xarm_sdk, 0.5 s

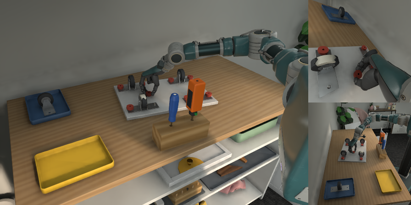R 581 -396 36, 1 10 -100, 99 -10 0, 22, tips 15 28 124, 24 65 126, 6 66 125, -10 43 56, -22 42 51. Base. Camera 232 443 557, 30 -79 -54, -93 -37 3
arm.set_servo_cartesian([581.1, -396.2, 35.7, -179.8, -5.6, 84.1])
arm.set_gripper_position(198)
arm.move_thumb(15.2, 28.5, 123.9)
arm.move_index(24.3, 65.2, 125.5)
arm.move_middle(5.6, 66.4, 124.8)
arm.move_ring(-10.1, 42.7, 55.7)
arm.move_little(-21.8, 42.0, 50.9)
base.move(0.0, 0.0, 0.0)

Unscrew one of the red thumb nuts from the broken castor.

arm.set_servo_cartesian([581.3, -395.2, 66.8, -179.6, -5.6, 84.1])
arm.set_gripper_position(292)
arm.move_thumb(15.1, 21.4, 124.0)
arm.move_index(24.4, 71.7, 125.5)
arm.move_middle(5.6, 73.0, 124.8)
arm.move_ring(-10.1, 42.7, 56.7)
arm.move_little(-21.8, 42.0, 51.9)
